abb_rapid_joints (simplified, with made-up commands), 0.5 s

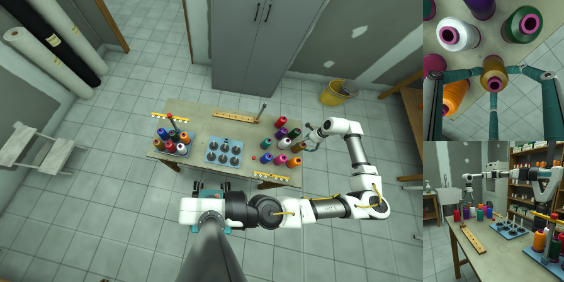R joints 99 90 -102 84 -90 85 -101, 423 -598 91, 0 0 -100, 9 -100 0, 48, tips 0 -28 198, 27 16 199, -27 16 199. Torso joints 334. Base. Camera 73 -11 1033, 36 2 -93, 3 -100 -1
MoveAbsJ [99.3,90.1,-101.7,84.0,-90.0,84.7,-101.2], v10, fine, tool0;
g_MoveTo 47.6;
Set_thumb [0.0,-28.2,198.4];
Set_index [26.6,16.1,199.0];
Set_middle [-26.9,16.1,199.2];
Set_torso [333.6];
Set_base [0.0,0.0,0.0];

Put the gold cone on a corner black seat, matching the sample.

MoveAbsJ [104.3,90.7,-92.9,88.9,-90.8,98.4,-97.5], v200, fine, tool0;
g_MoveTo 32.6;
Set_thumb [0.0,-8.3,192.9];
Set_index [1.2,0.7,190.2];
Set_middle [-1.1,0.4,190.3];
Set_base [0.0,0.1,0.0];
